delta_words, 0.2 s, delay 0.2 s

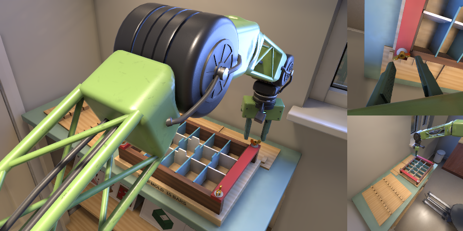R 269 523 675, -1 100 0, -99 -1 11, 42. Base. Camera 632, 1 55 84, 100 -3 0

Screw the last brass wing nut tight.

R left 16 up 1 near 33 tipaway 0 close 8 B500500500
